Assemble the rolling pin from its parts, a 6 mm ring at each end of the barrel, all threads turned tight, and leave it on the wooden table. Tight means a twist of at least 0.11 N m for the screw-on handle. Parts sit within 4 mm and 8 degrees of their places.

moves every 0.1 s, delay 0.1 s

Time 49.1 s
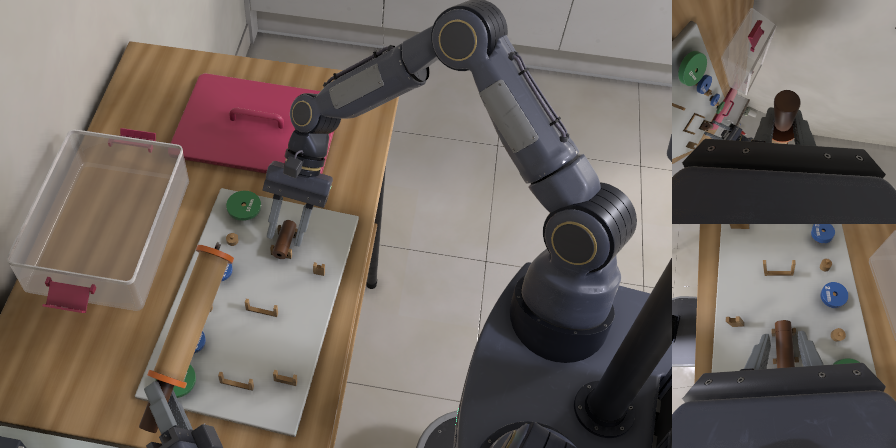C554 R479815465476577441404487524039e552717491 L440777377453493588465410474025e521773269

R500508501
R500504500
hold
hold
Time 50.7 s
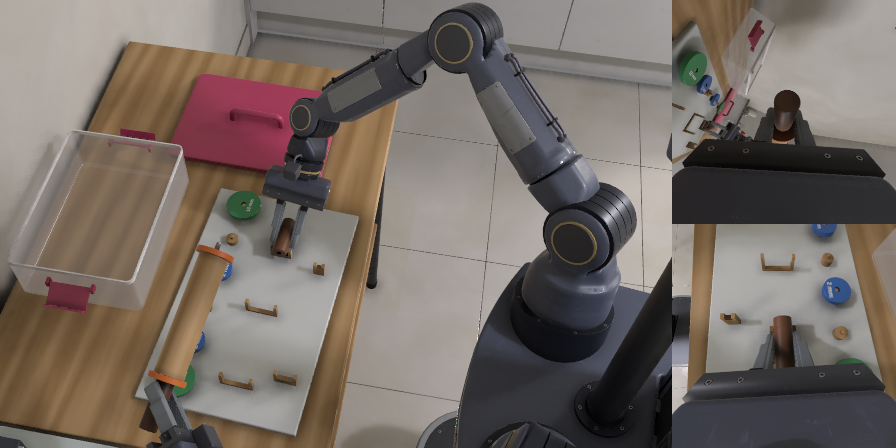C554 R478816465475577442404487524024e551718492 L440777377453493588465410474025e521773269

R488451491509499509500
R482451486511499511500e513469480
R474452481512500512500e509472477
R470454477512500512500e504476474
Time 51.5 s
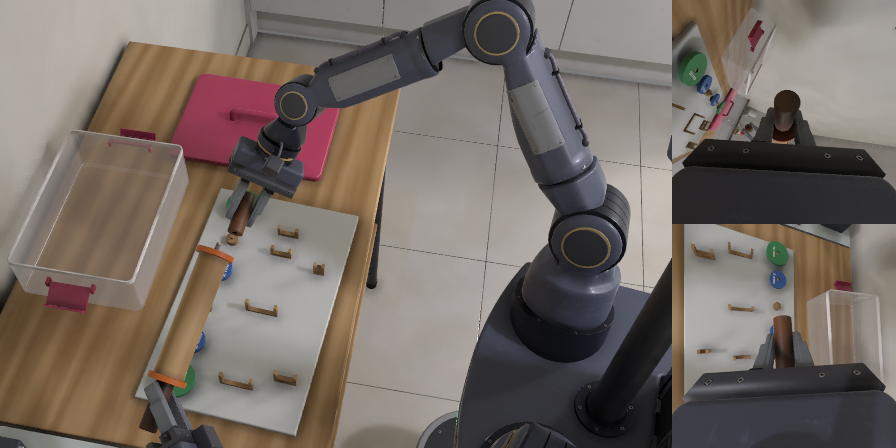C554 R461780452453581465412455514024e558696473 L440777377453493588465410474025e521773269

R469454475513499512500
R471456477512500512500
R476463480510500510500
R483474486507500507500
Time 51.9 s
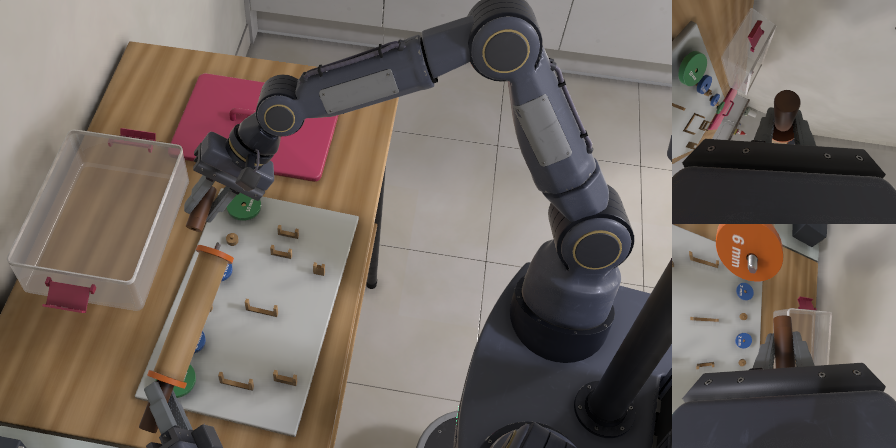C554 R447762442440577479421439504024e557690460 L440777377453493588465410474025e521773269

R492486493504500504500
R498494499
hold
hold
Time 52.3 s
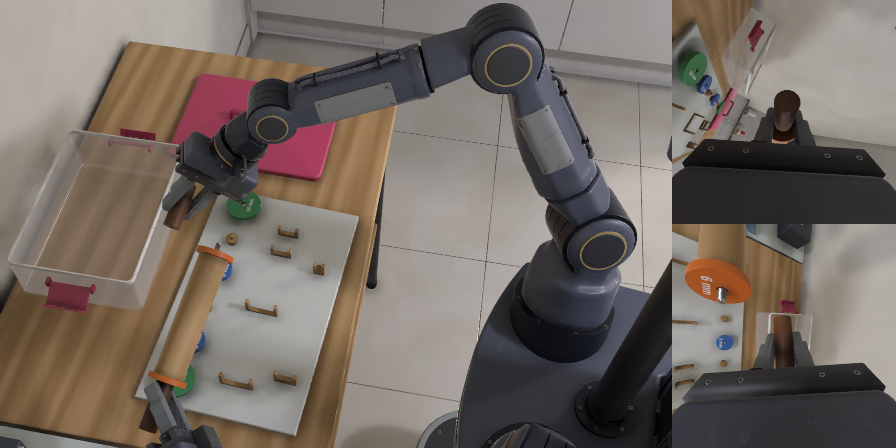C554 R442755438435574484425434500024e556689455 L440777377453493588465410474025e521773269

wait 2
R502500501
hold
R502500501
hold
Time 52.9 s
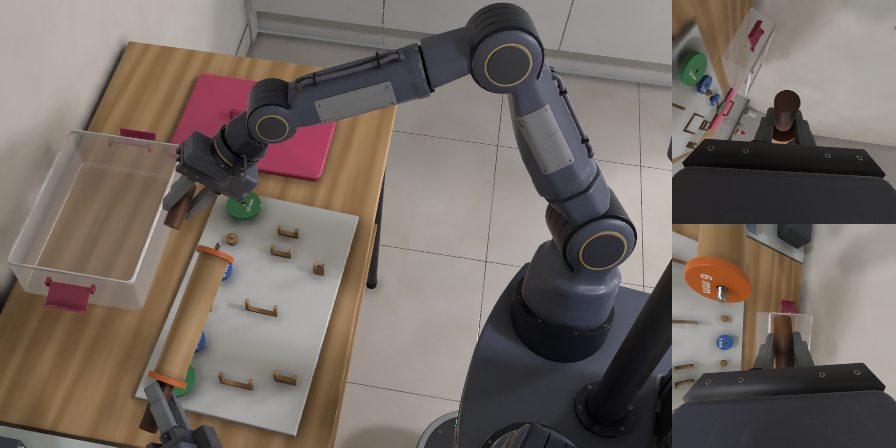C554 R442756438435574484425434500024e556689455 L440777377453493588465410474025e521773269

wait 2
R509498501
R518496501
R530494499
R536495497
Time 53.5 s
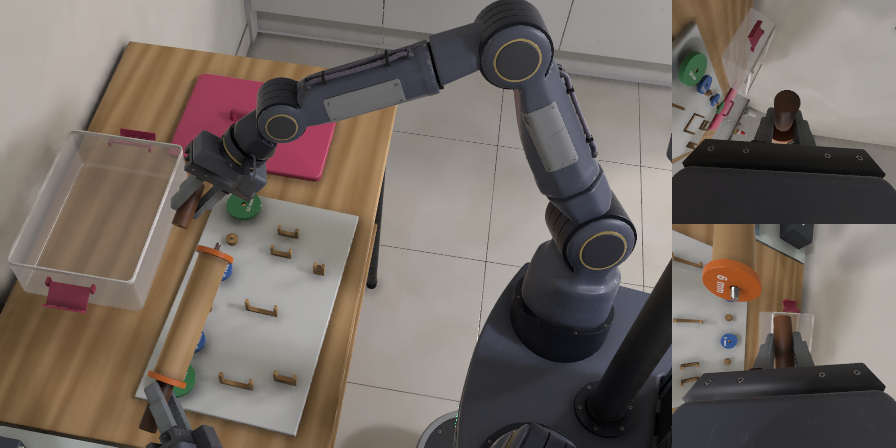C554 R447755438435574484425434500024e559688455 L440777377453493588465410474025e521773269

R536497494
R530499490
R520500490
R511501491500500500500
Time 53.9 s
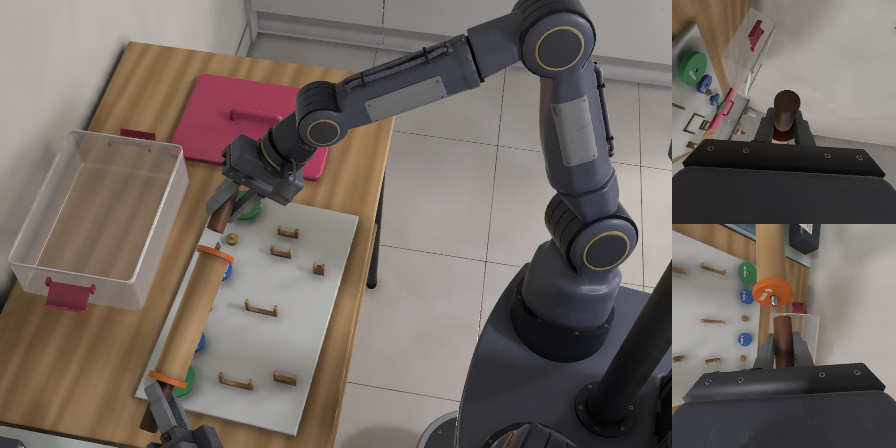C554 R460754435435574484425434500024e570683456 L440777377453493588465410474025e521773269

R504502492
R501503493
R500503494
R499502495
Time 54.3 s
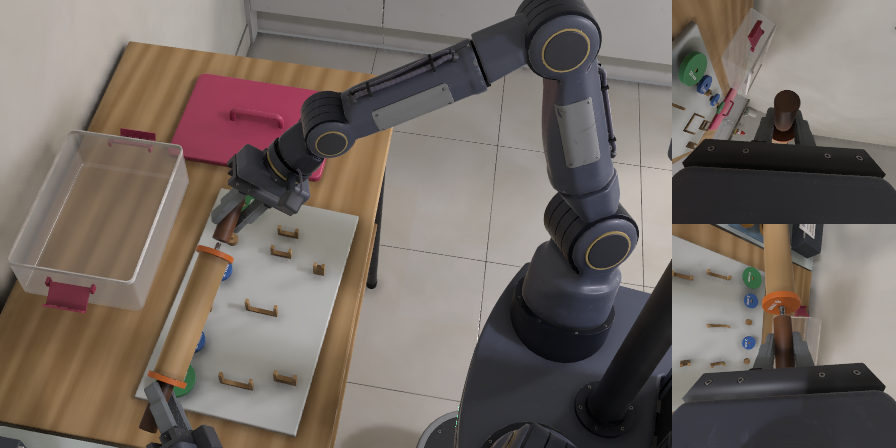C554 R461755432435574484425434500024e571682454 L440777377453493588465410474025e521773269

R499501496
R500500497
hold
R501499500
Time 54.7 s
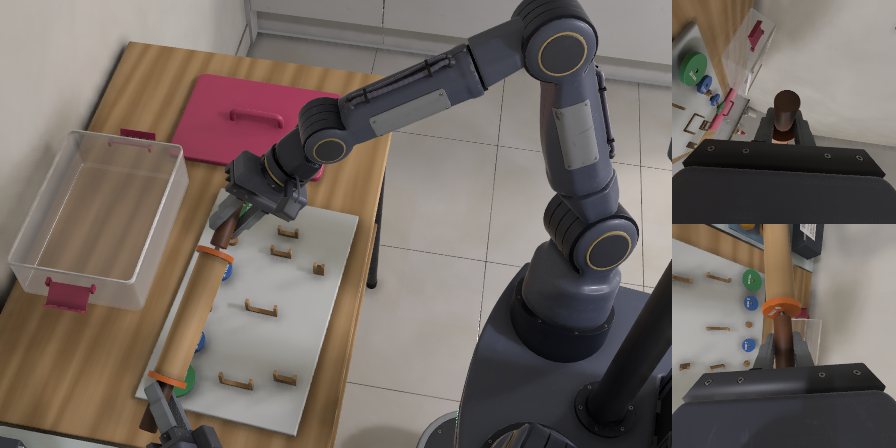C554 R460756430435574484425434500024e570682453 L440777377453493588465410474025e521773269

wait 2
R501500499
R501500498499501499500
R501500498498502495500
R501500499496504491500
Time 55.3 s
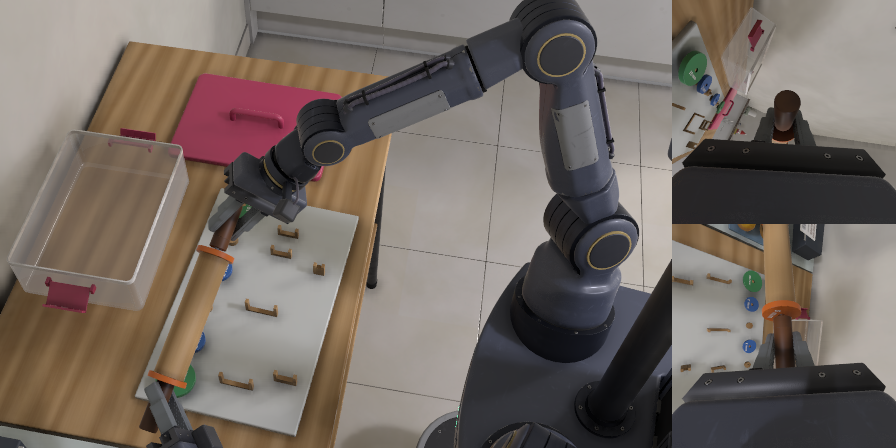C554 R460756429437576484423436501024e569682452 L440777377453493588465410474025e521773269

R502501499495506488500
R503501500494507486500
R503500500494507485500
R503500500494507485500
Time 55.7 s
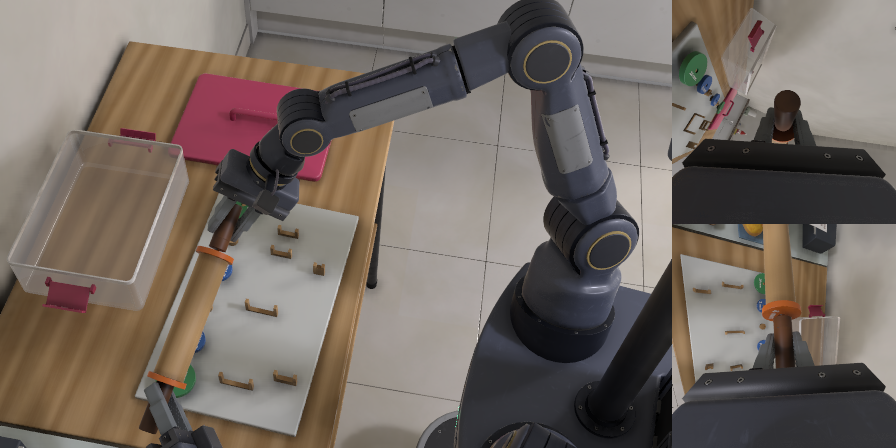C554 R460757429449585483414451511024e565683451 L440777377453493588465410474025e521773269

R502500499495506488500
R502500499496504491514
hold
R502499500499501499500
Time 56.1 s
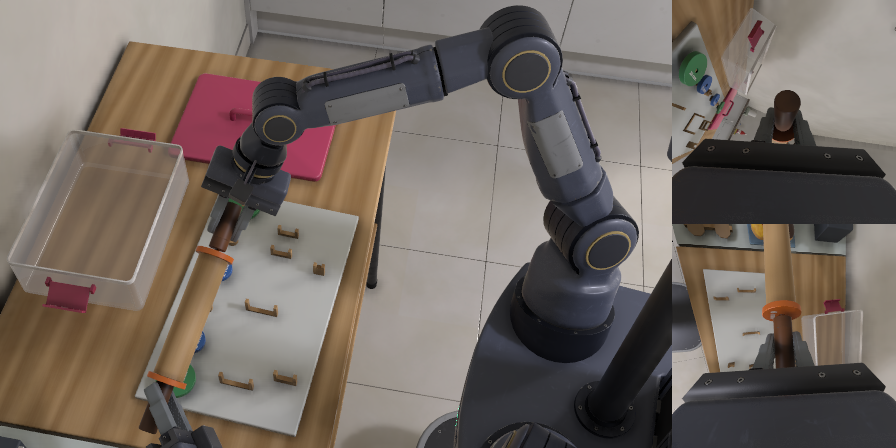C554 R461757429462591481408466520024e560686449 L440777377453493588465410474025e521773269

hold
R501499501
R501500501497499501500
R500500500494498502500
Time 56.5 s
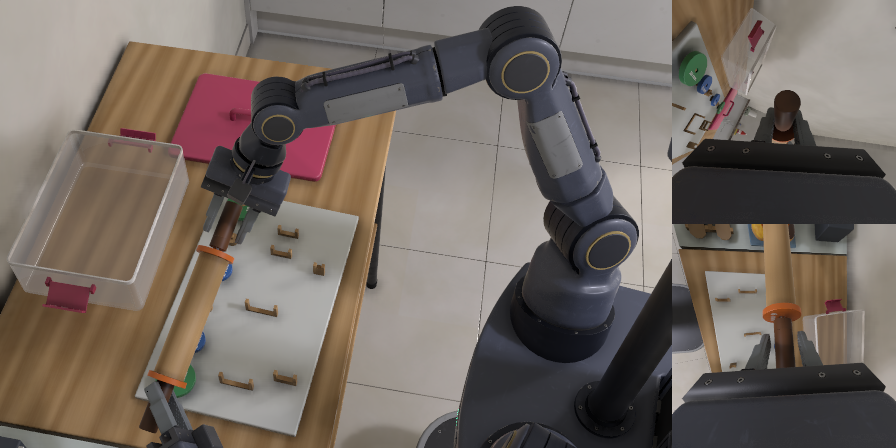C554 R461757429462591480408466520038e559686449 L440777377453493588465410475025e521773269

R500500499489496502500
R501500497486495503500
R501500497484494504500
R501500497483494504500
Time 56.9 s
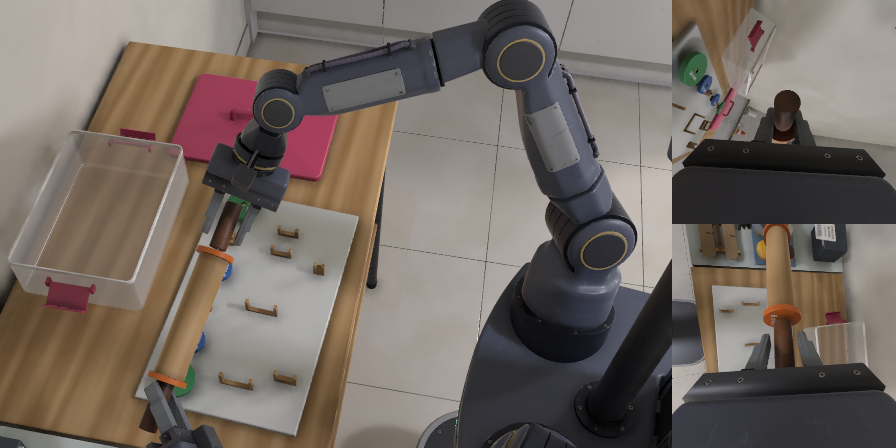C554 R460757428461585464408466520038e559687455 L440777377453493588465410475025e521773269

R500499497482494504500
R500499497483494504500
R501499497483493504500
R502499497483493504500e493518527
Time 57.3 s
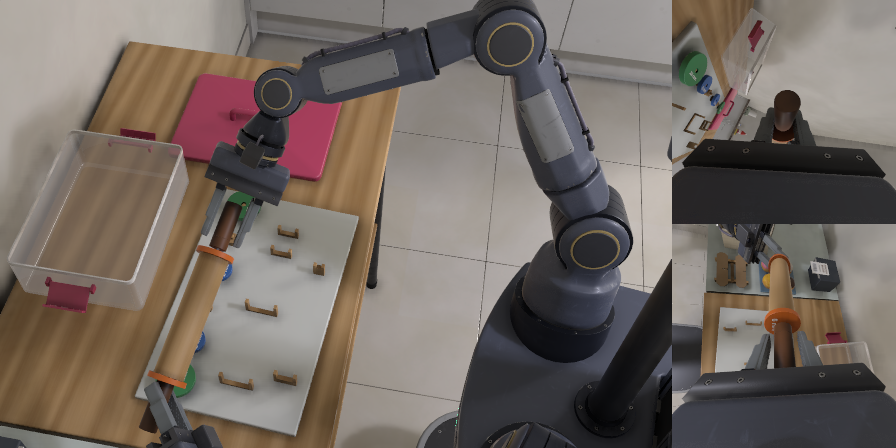C554 R460757426461571442408466521038e558691465 L440777377453493588465410475025e521773269

R501498498482494503500
R501498498482494503500
R501497498483494504500
R502497498484494504500
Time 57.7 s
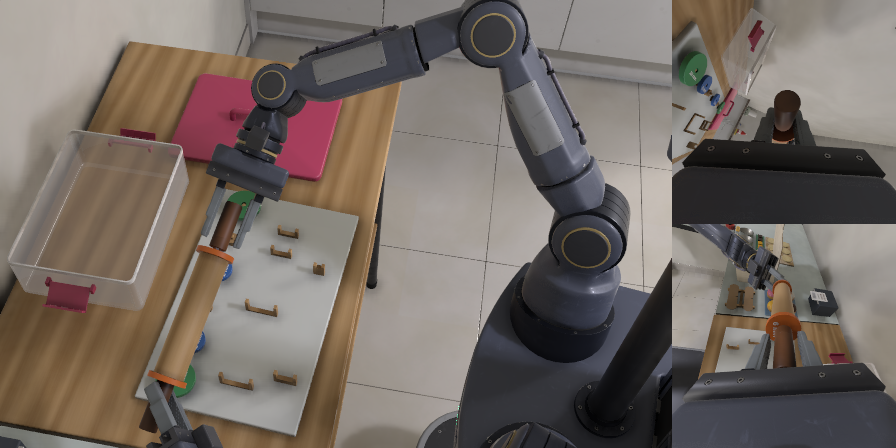C554 R460757425464552423408467521038e556698475 L440777377453493588465410475025e521773269

R502498499487495503500
R501499499491497502500
R501499500495498501500
R502499500
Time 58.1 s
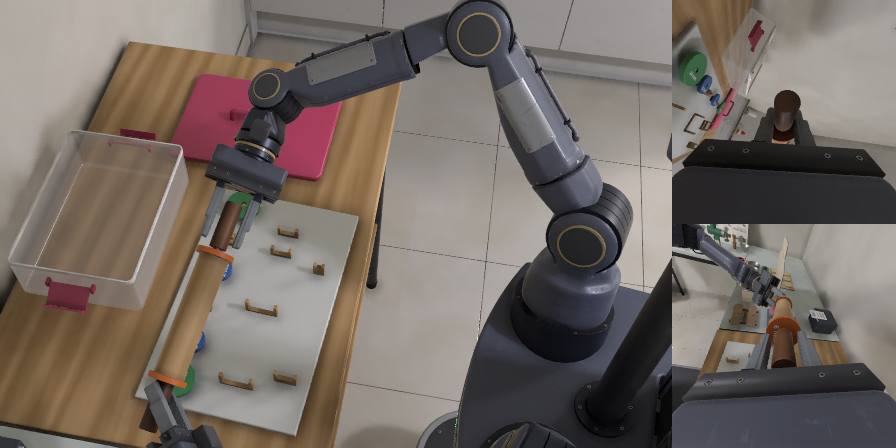C554 R460756424467538413408466521038e553705481 L440777377453493588465410475025e521773269

hold
hold
R501499500507492520500
R501499500515484539500
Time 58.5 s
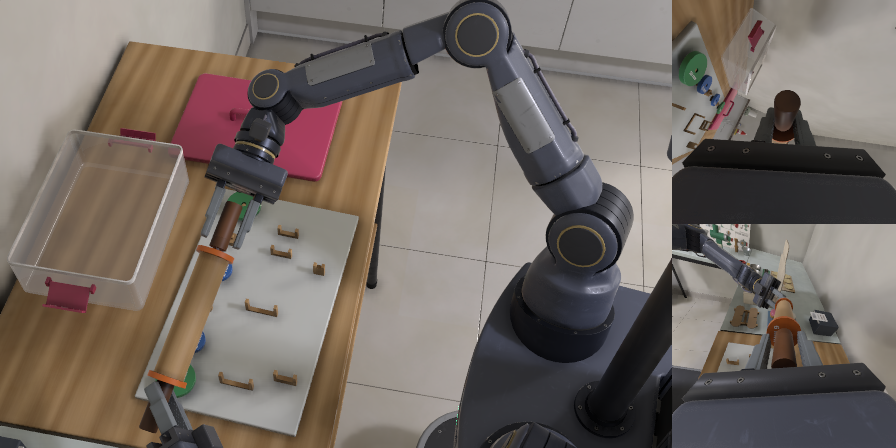C554 R460756424467537413411458516038e552706482 L440777377453493588465410475025e521773269

R501500501518480549500
R502499500518479549500
R502500500518479549500
R501499500519479550500
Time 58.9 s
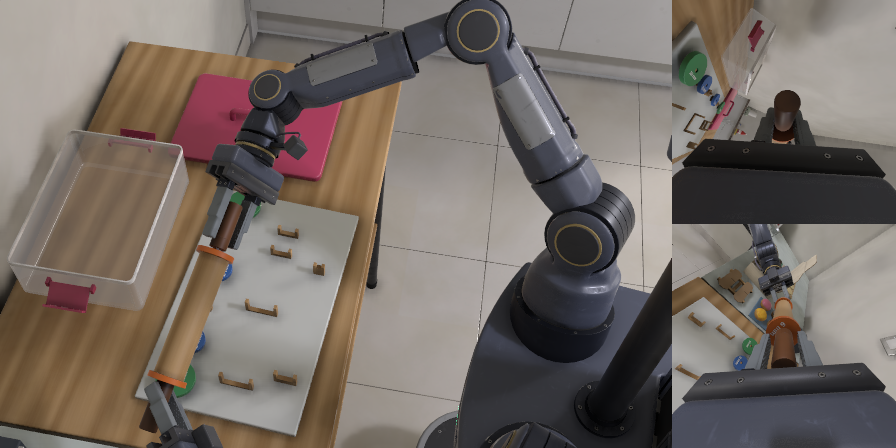C554 R460756424467537413451415482038e553709485 L440777377453493588465410475025e521773269

R501499501518480548500
R501499501518479550500
R502500501518479549500
R502499500518480549500
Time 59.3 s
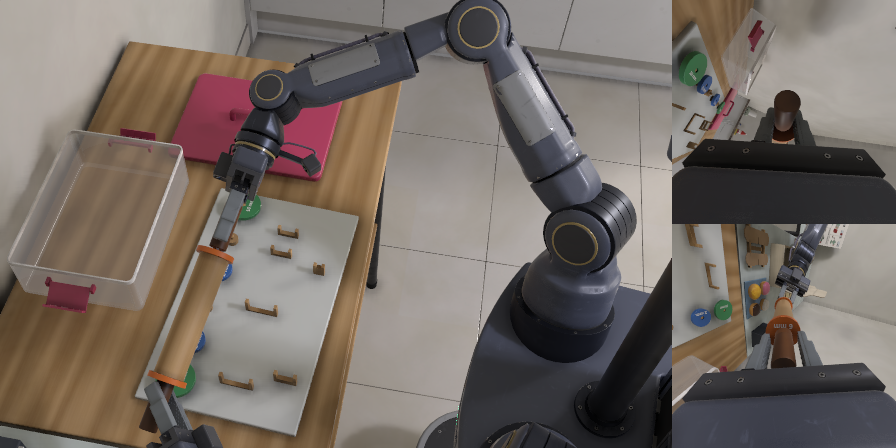C554 R460756425467537413532418453038e554715491 L440777377453493588465410475025e521773269

R501499500518480549500
R501499500518479549500
R501500500518479548500
R502499500519479550500
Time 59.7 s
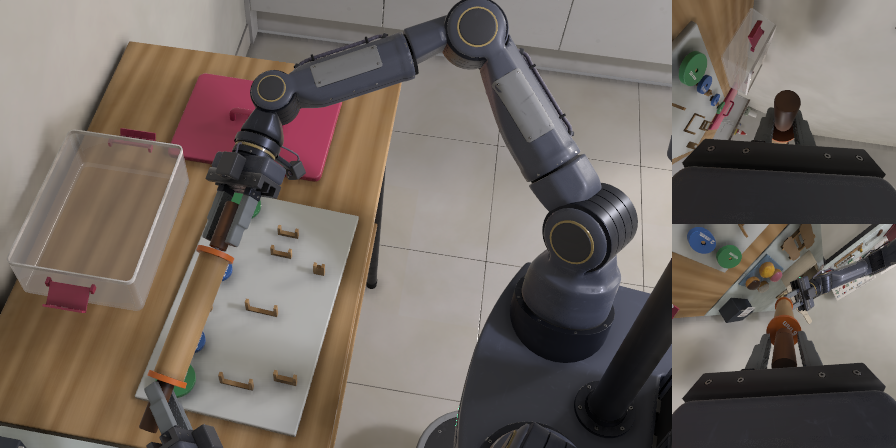C554 R460756424468536413582464455038e554719495 L440777377453493588465410475025e521773269

R502499501518480550500
R502499500518479550500
R501500500518480548500
R501499500518480549500
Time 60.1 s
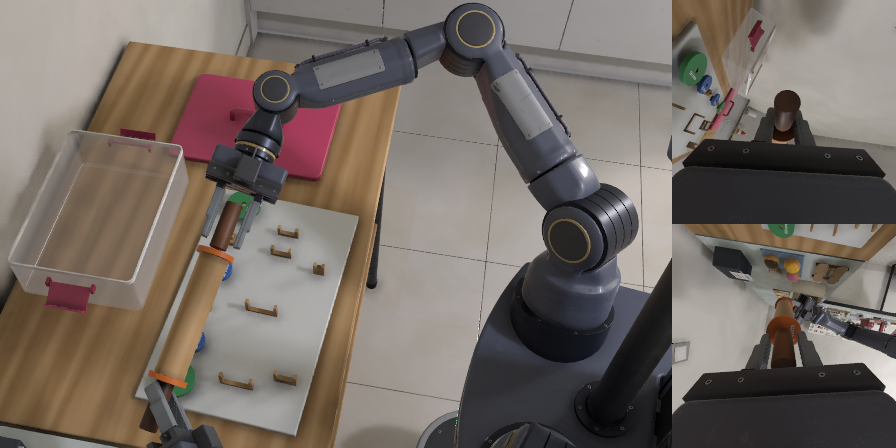C554 R460756424468537413588544486038e554728500 L440777377453493588465410475025e521773269

R501499500518479550500
R502500501518479549500
R501500500519479549500
R501499500517481547500
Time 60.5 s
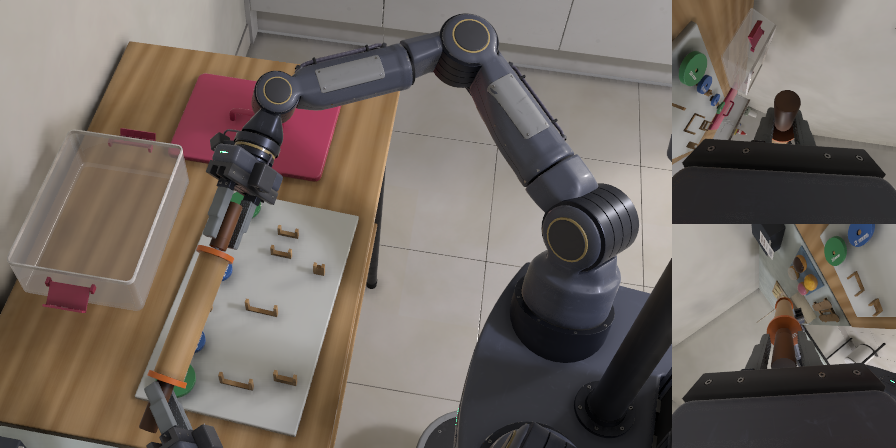C554 R460756425468537413546587519038e553735502 L440777377453493588465410475025e521773269

R501499500511487531500
hold
hold
R502499500500500500482
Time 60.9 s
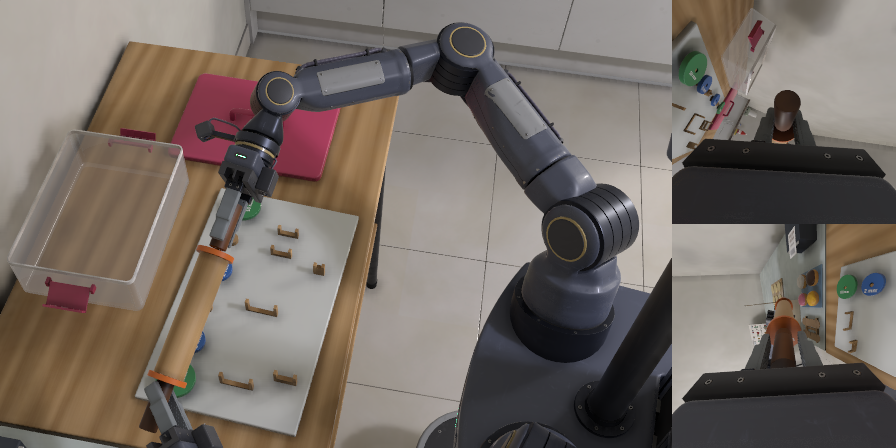C554 R460756424468537413509593536038e552741504 L440777377453493588465410475025e521773269

hold
hold
R501499500
hold
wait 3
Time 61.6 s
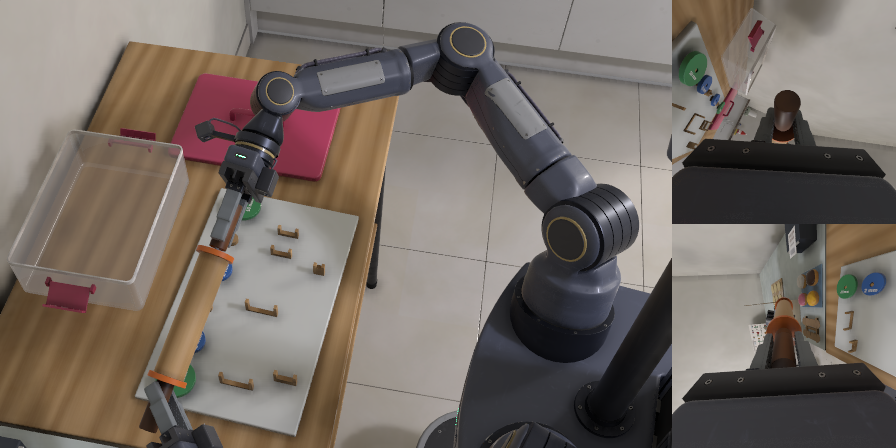C554 R460756424468537413509593536025e552741503 L440777377453493588465410475025e521773269

R501499500499502496500
R501499500492509480493
R501499500485517461504
R501499500482521450500
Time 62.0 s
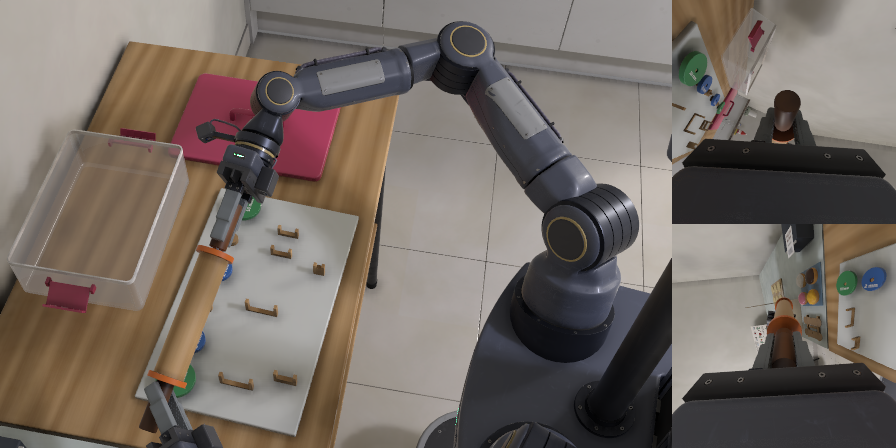C554 R460756424468537413520593532025e552739503 L440777377453493588465410475025e521773269

R501499500481522449500 L501498500502500500500
R502499500481522449500
R501499500481522449500
R501499500481522448500
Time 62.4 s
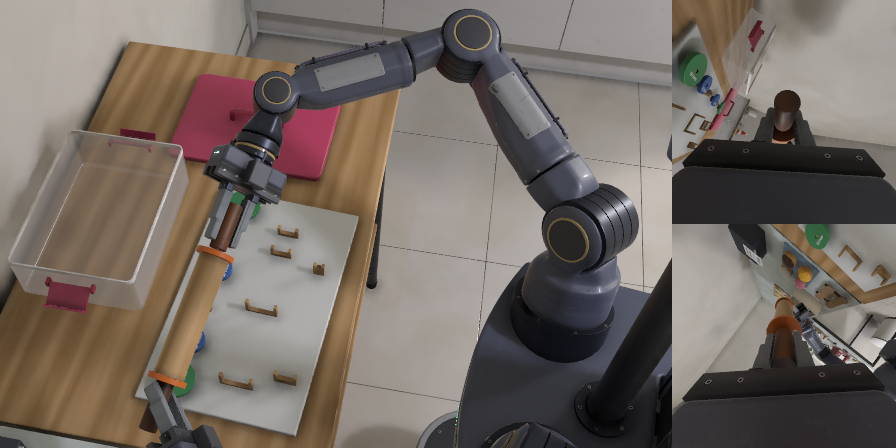C554 R460756424467536413586550489025e554728500 L440777377453493588465410475025e521773269

R501499500481522448500
R501499500481522449500
R501499500481522449500
R501500500481522449500
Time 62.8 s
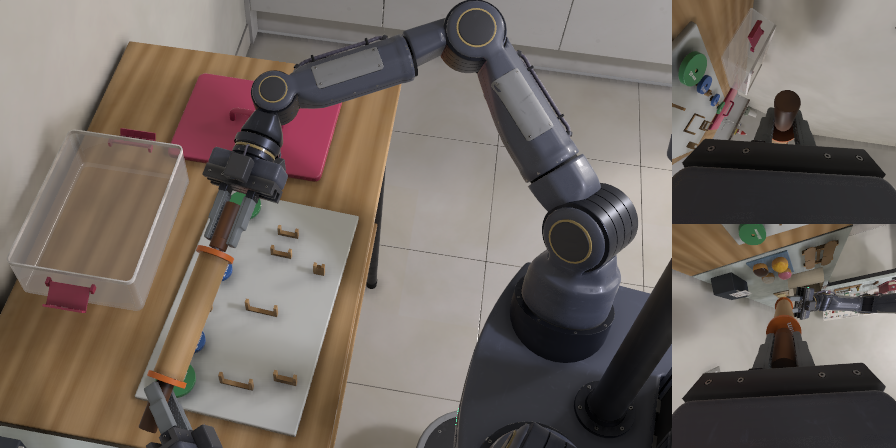C554 R460756424467537413587475457025e554720495 L440777377453493588465410475025e521773269

R501500500481522448500
R501499500481522448500
R502499500481522449500
R502499500481522448500
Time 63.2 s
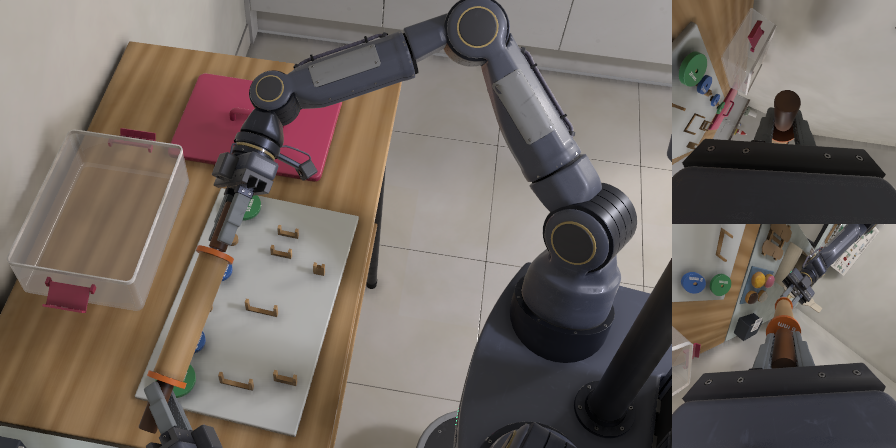C554 R460756424467537413540422452025e554715491 L440777377453493588465410475025e521773269

R501500500481522449500
R501500501481522449500
R501500500481522448500
R501499500481522448500
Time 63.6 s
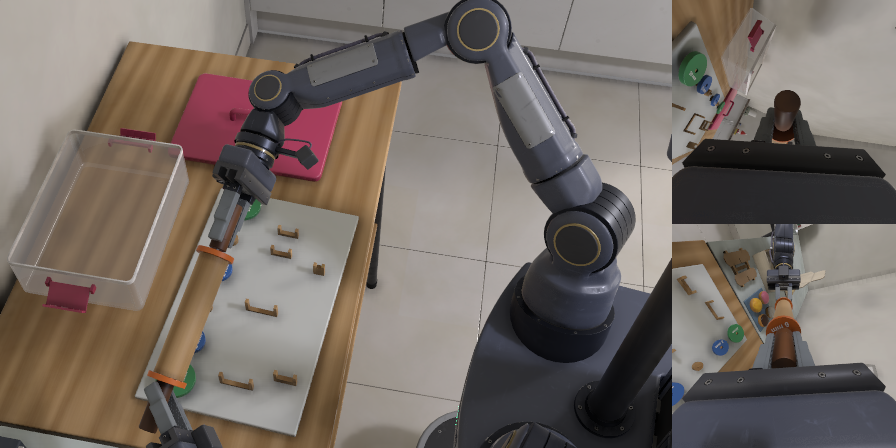C554 R460756424467537413463410476025e553710486 L440777377453493588465410475025e521773269

R501499500481522448500
R502499500481522449500
R502500500481522449500
R501499500481522448500
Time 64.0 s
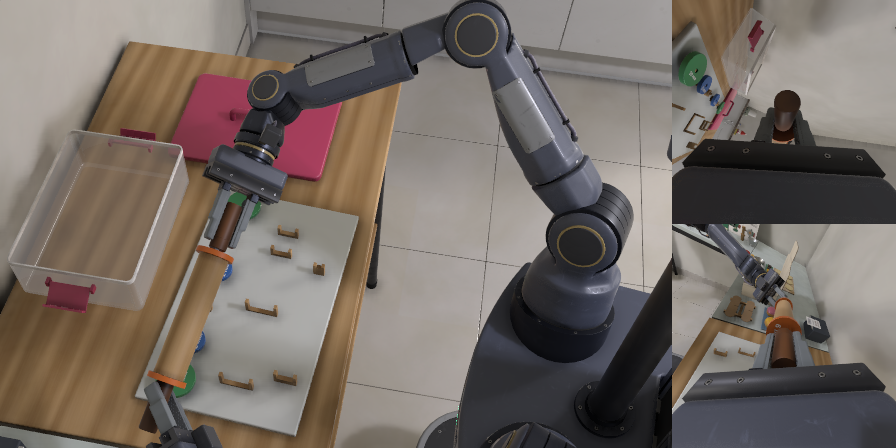C554 R460756424467537413411458516025e552706481 L440777377453493588465410474025e521773269

R501499500481522449500
R501499500481522449500
R502500501481522448500
R501500501481522449500
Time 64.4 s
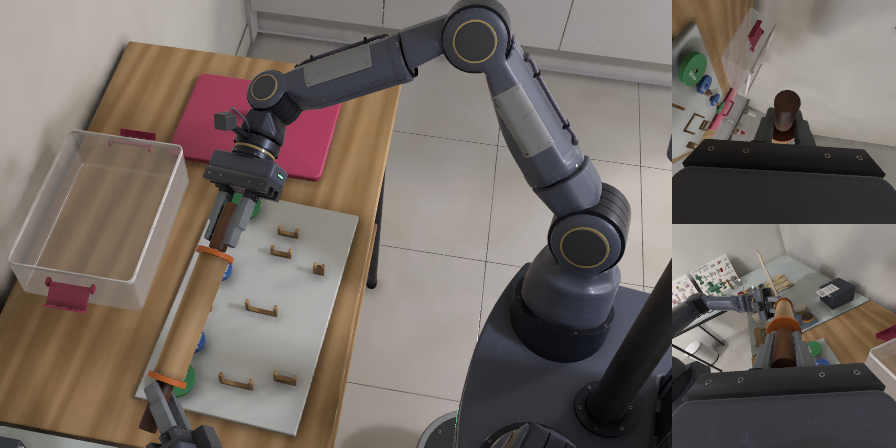C554 R460756424467537413418534545025e551703476 L440777377453493588465410474025e521773269

R501499500481522448500
R501499500480522447500
R501499500482521451500
R501499500488514468500
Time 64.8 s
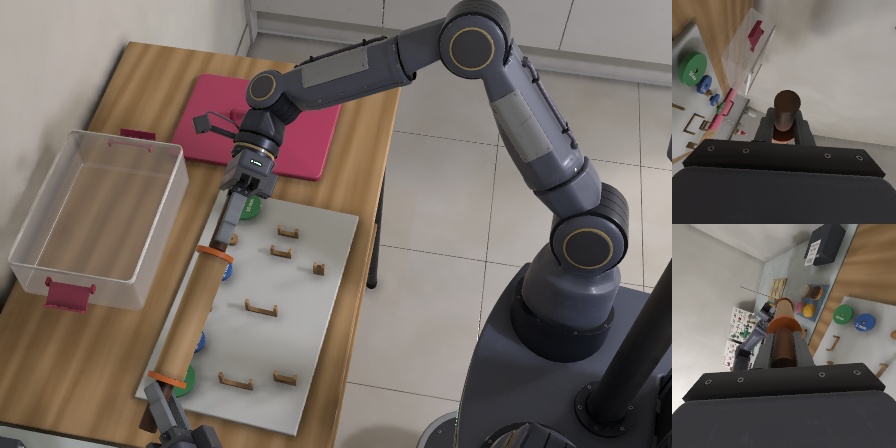C554 R460756424468537413478587545025e550701472 L440777377453493588465410474025e521773269

L502498501
R502499501499501498500
hold
R501500501500500500510
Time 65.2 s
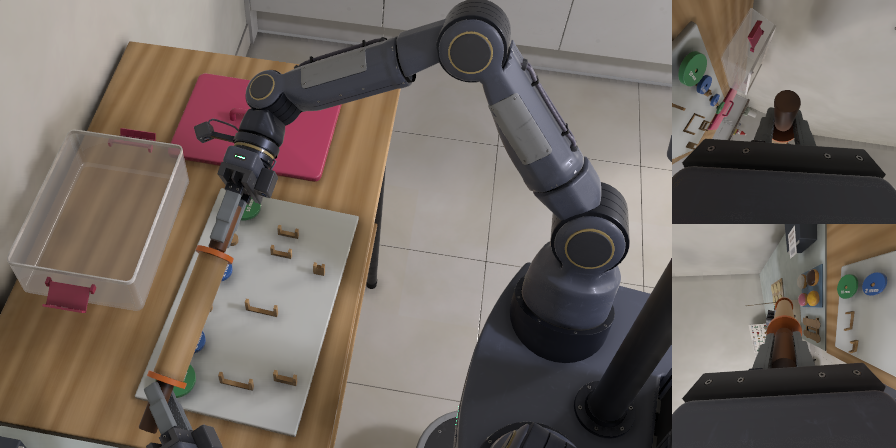C554 R460756424468537413509593536025e550700471 L440777377453493588465410474025e521773269

R501500500500500500509
hold
hold
hold
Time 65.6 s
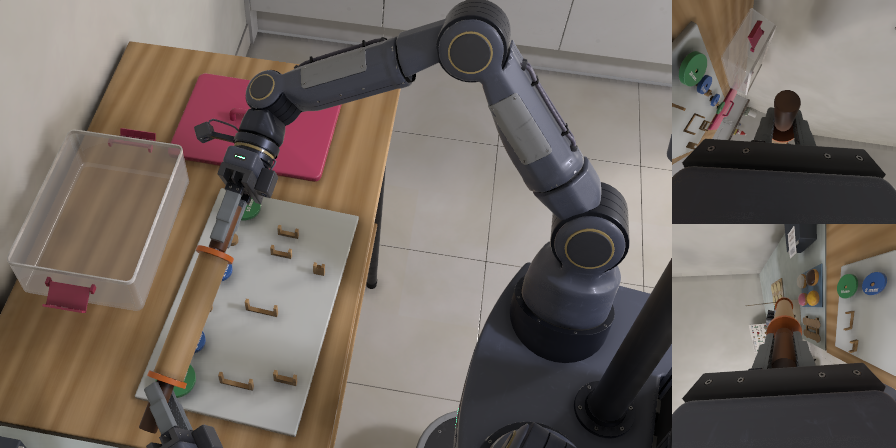C554 R460756424468537413510593536034e550700471 L440777377453493588465410474025e521773269

hold
R501499501501499504500
R501499501507492521500
R502499501514484539500
R502499500519479549500
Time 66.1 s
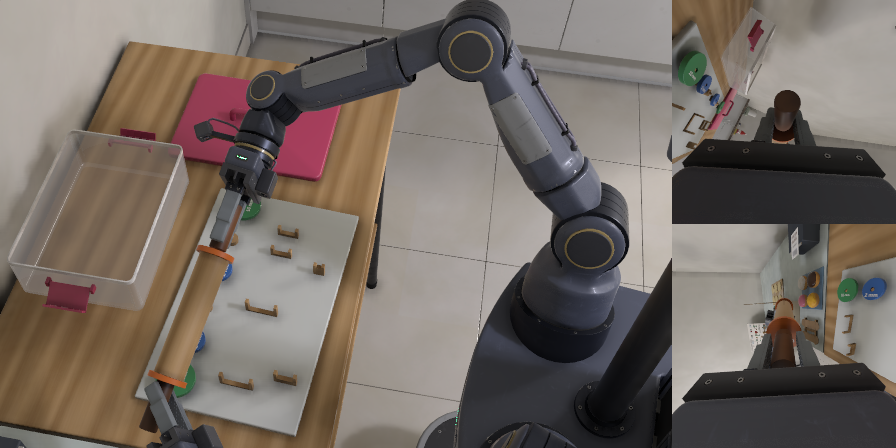C554 R460756424467537413498592539034e550701471 L440777377453493588465410474025e521773269

R501499501519478551500e502507513
R501499500519478553500
R501499501519478552500
R502499500520478553500
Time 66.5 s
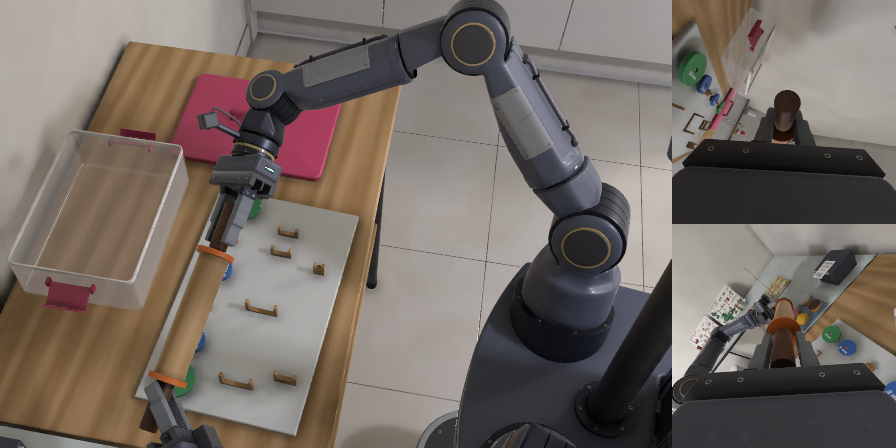C554 R460756424467537413430553548034e551703476 L440777377453493588465410474025e521773269

R501499501519479551500
R501500501519478552500
R501499501519478552500
R502499500519478552500
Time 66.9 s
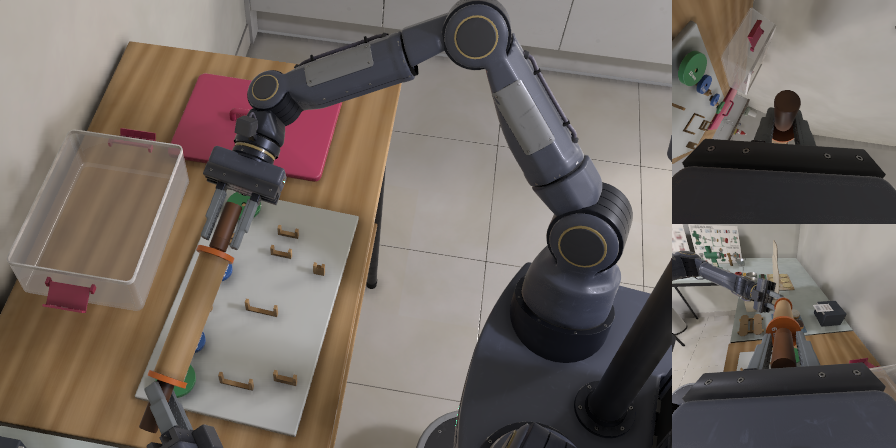C554 R460756424467537413406478526034e552705480 L440777377453493588465410474025e521773269

R502499500519478551500
R502499500519478552500
R501499501519479551500
R501499500519478552500
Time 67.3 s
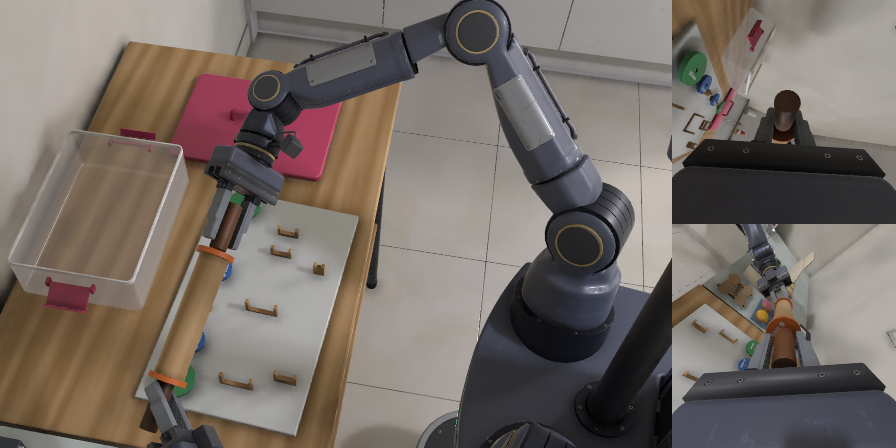C554 R460756424467537413444418487034e553709485 L440777377453493588465410474025e521773269

R501499500519478551500
R501499500519478552500
R502499501519479552500
R502499501519478552500
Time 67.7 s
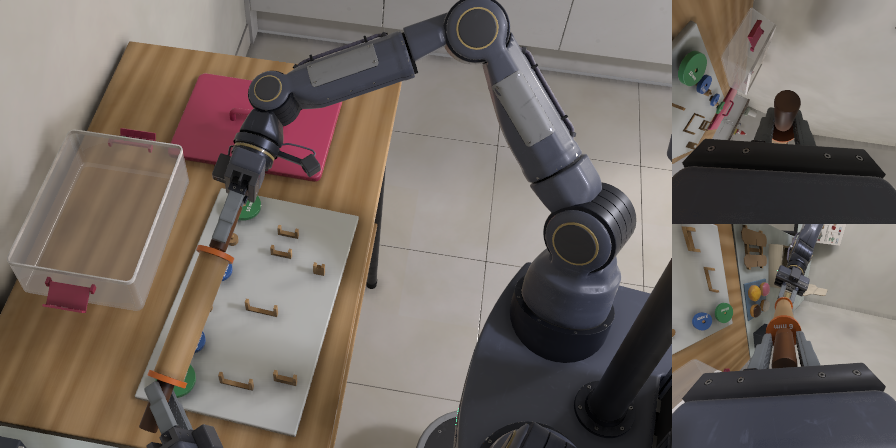C554 R460756424467536413529416454034e554715491 L440777377453493588465410474025e521773269

R502499500519478552500
R501499500519479551500
R501500500519479552500
R501499500519478551500e498522512
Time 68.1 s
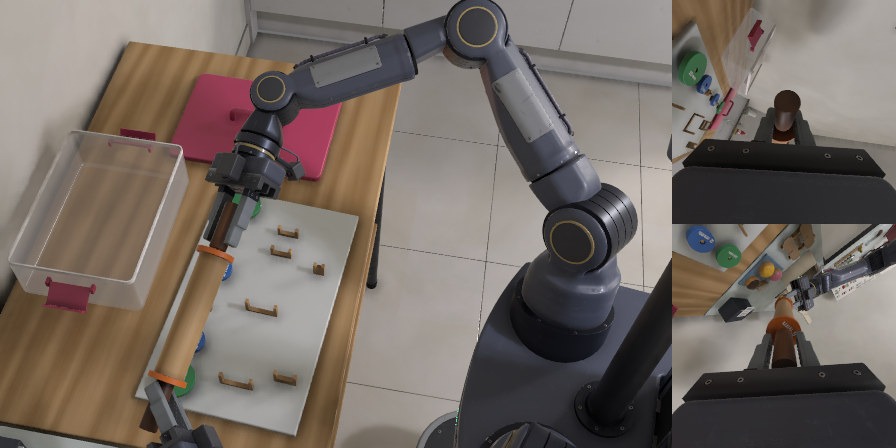C554 R460756424467536413582465455034e554720495 L440777377453493588465410474025e521773269

R502499500519478551500
R501499501519478552500
R501500500519479551500
R501499500519479553500
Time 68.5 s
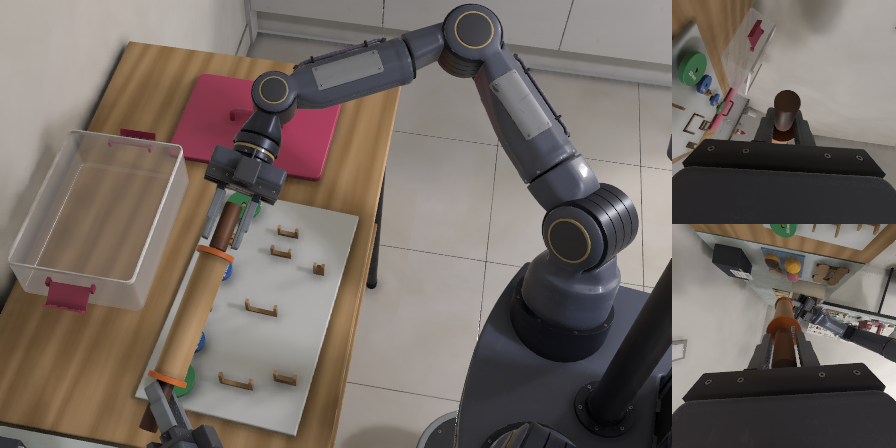C554 R460756424468536413590540483034e553728500 L440777377453493588465410474025e521773269

R502499500519479551500
R502499501519478552500
R501499500518480548500
R501500500511487531500
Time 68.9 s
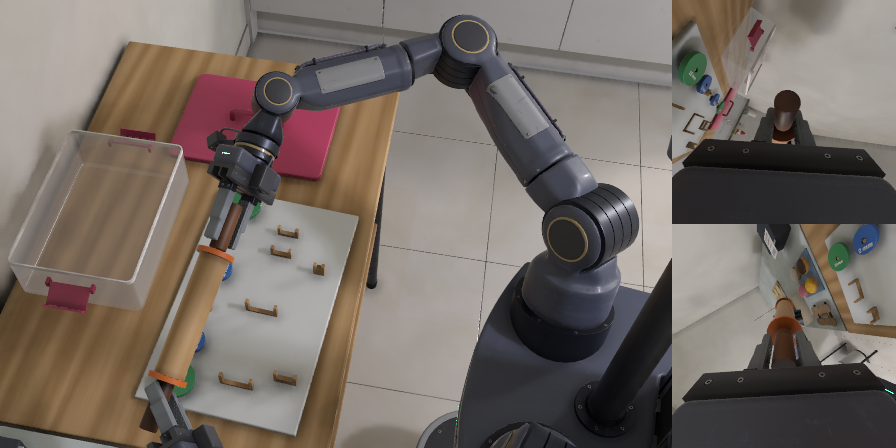C554 R460756424468537413539589523034e553737503 L440777377453493588465410474025e521773269

R502499500505495512500
R502499500501499502500
R501499500500500500486
hold
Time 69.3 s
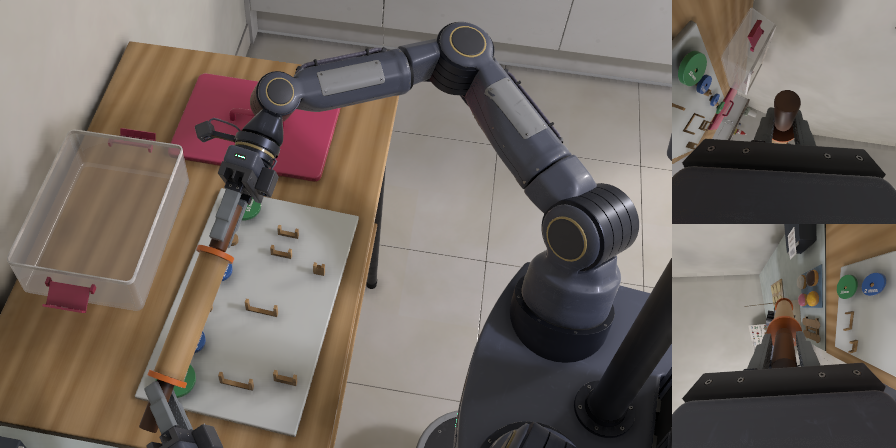C554 R460756424467537413509593536034e552740503 L440777377453493588465410474025e521773269

hold
hold
hold
hold
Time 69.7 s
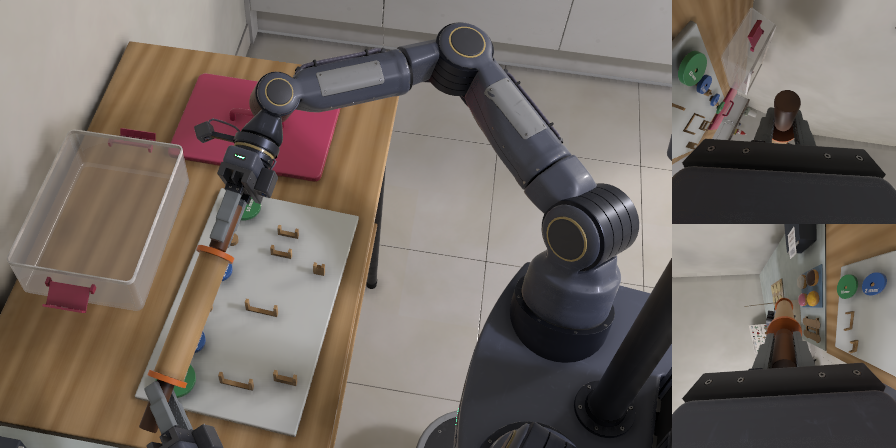C554 R460756424468537413510593536025e552741503 L440777377453493588465410474025e521773269

R502499500499501497493
R502499500492508480504
R502499500485516461500
R502499500481521450500
R501499500481521450500
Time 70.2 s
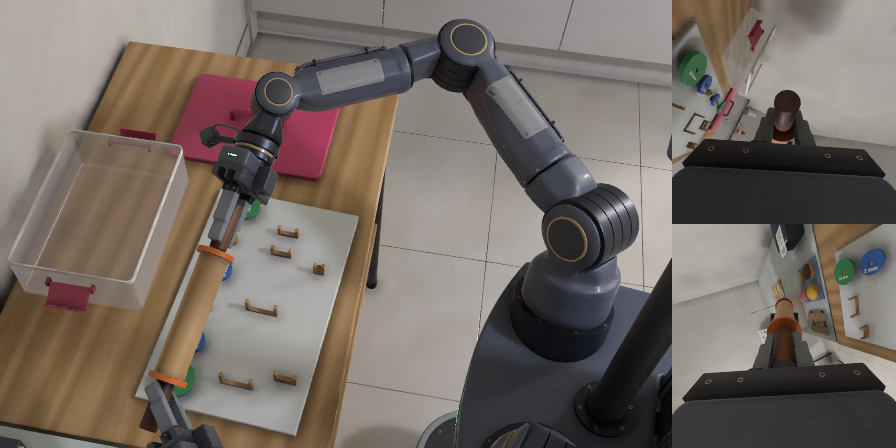C554 R460757424468537413538589523025e553737503 L440777378453493588465410475025e521773269

R501499500481521449500
R501498500481522448500
R501498500481522449500
R501499500480522448500
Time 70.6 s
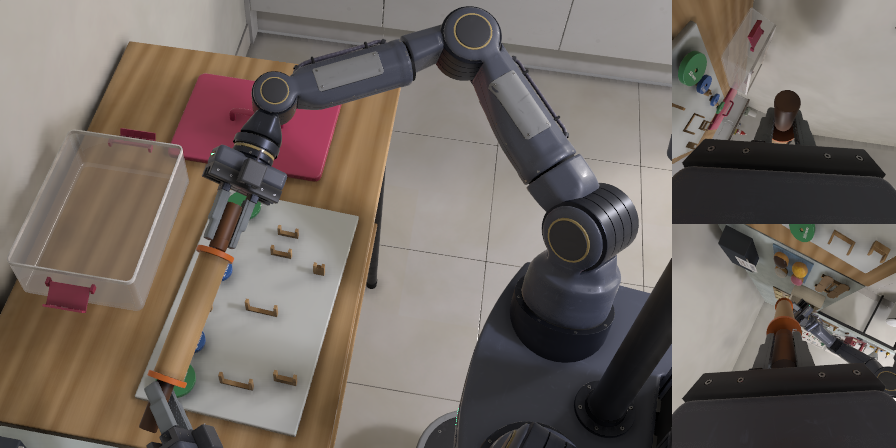C554 R460756424468537413589542484025e553728499 L440777377453493588465410474025e521773269

R501499500480522448500
R501499500480522448500
R501499500481522449500
R501499500480522448500
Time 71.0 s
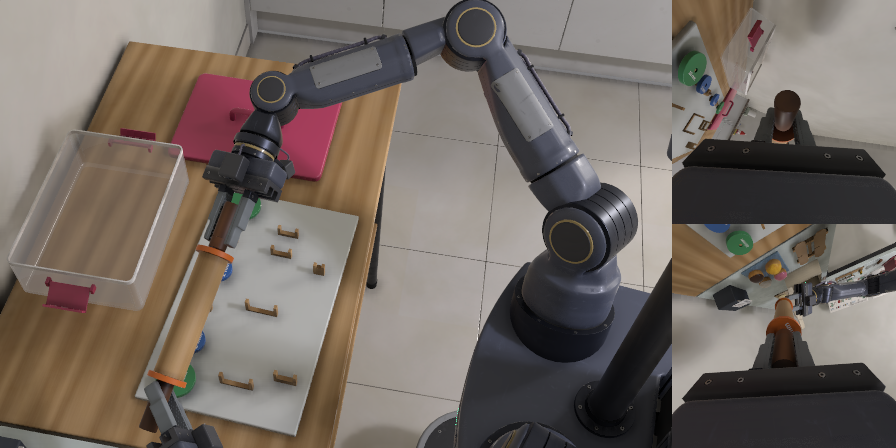C554 R460756424468537413577457453025e553718494 L440777377453493588465410474025e521773269

R501499500481522449500
R501499500481523448500
R501499500481522449500
R501499501481522450500
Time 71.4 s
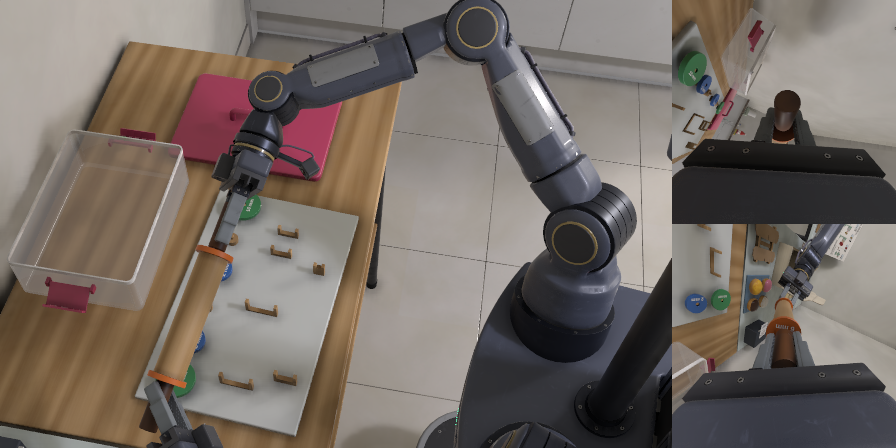C554 R460756424468537413511410458025e553712489 L440777377453493588465410474025e521773269

R501499501481523448500
R501499500481523448500
R501500500481522449500
R501500501481523448500
